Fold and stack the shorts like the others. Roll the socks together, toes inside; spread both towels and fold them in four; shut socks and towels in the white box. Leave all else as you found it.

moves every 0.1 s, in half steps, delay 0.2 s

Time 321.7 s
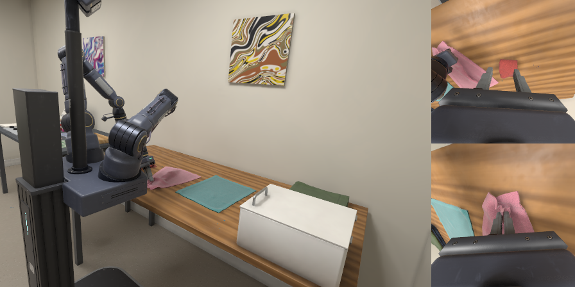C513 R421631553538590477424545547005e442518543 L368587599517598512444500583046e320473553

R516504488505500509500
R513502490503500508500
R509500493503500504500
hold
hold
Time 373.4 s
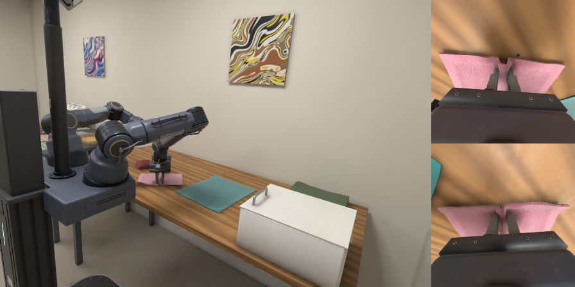C513 R431635558497598518402500481018e480533503 L427635585503599483598500518018e354543590

hold
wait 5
R499494496 L498494498
R499484496 L498484498
R497474496498500500505 L498472498500500500505
R497466496 L498466498
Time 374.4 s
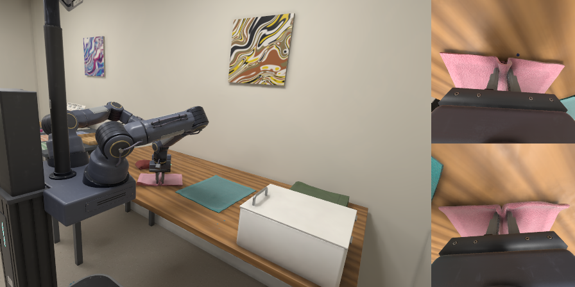C513 R431634558497598518402500481017e480532502 L426634585503599483598500518018e354543590

R498462498500500500505 L498462500
R500462498e501482490 L498460500500500500505
R500460498500500500505e502482488 L498460500
R499460496e500480488 L498460500
R499458496e498478488 L498458500
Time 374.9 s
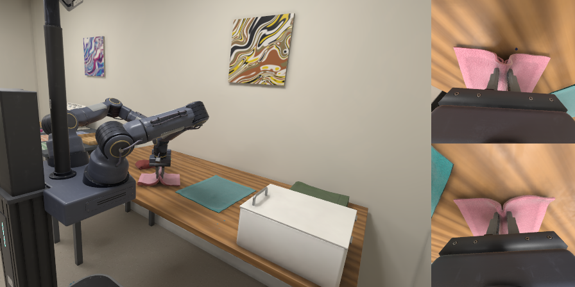C513 R431625558496598517402500481016e480526500 L426625585503598483598500518017e352537590

R499458496e500476486 L500456500
R502454498e500476484 L500452500500498500500
R502450500500498500500e498476484 L498450502
R504448501500496500500e499478482 L499448504500496500500
R506450501500494498500 L501448504500494500500
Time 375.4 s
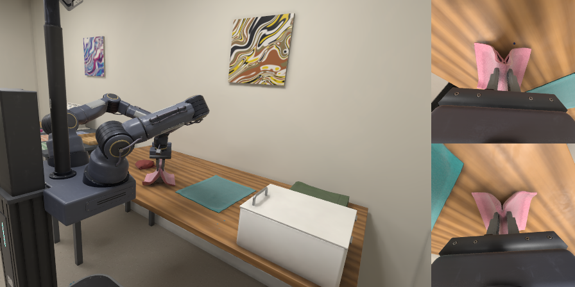C513 R431613558496598518402500481016e480519495 L426613585503598483598500519017e350530589

R508454503500494500500 L503454504502492500500
R511460505498492500500 L503458506502490500500
R515472506498490500500 L503470506500490500500
R515482508500488498500 L505480507500488500500e500500500
R521486509502486498500 L505486509500486500500
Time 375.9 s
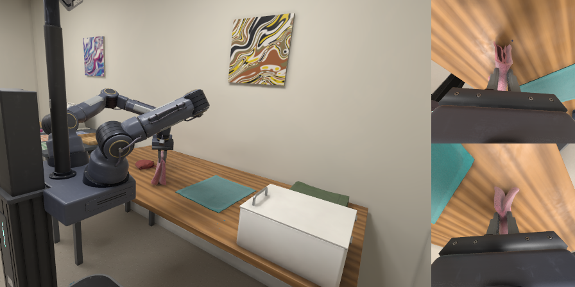C513 R434602559495598517403499474016e480515491 L427602586504598483597500526017e349524588

R526488511502482498500 L507488509502482498500
R530488514500478498500 L510488511502478498500
R533490518500476498500 L512490511502476498500
R535492521501476496500e512522498 L512490512502474498500
R537494521501476496500 L514492512504474497500
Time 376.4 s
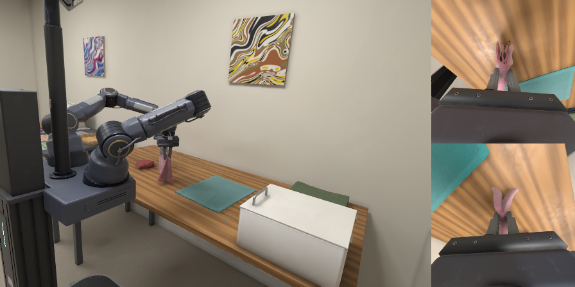C513 R441599563494598516409501458016e482517489 L430599589509598484591499541017e349523587

R537494521501474496500 L514492512504474497500
R535494521502476498505 L514494512502476498500
R534496524502478498500 L514496512501478496500
R532496524502480498500 L514498510502480498505
R529498522501480496505 L512498511504480497500
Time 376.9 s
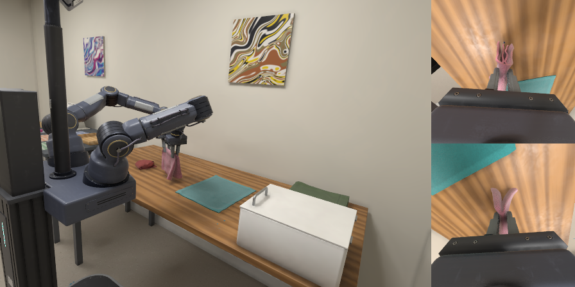C513 R450598569492598516420504440016e484521489 L434598592514598488580496560017e350522586

R527500520503482495500 L512498511502482498500
R525500521504484497505 L512498512502484498500
R525500523502486498500e502524514 L512500512502486500505
R523500523500486498505 L512502512502486500500
R523502521502486498500 L512502512502486500500
